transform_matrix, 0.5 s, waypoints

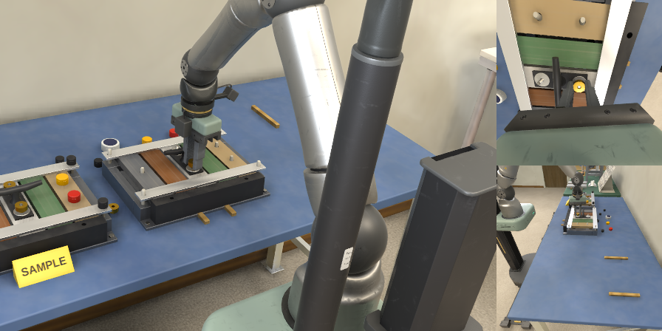R 525 -9 859, 0 0 -100, -99 -17 0, 21. Base. Camera -492 622 1592, 68 -52 -52, -55 -83 11
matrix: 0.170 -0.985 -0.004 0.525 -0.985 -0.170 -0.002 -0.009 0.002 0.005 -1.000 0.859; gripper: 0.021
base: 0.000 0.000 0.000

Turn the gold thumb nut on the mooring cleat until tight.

matrix: -0.767 -0.642 -0.003 0.526 -0.642 0.767 -0.001 -0.011 0.003 0.001 -1.000 0.860; gripper: 0.010
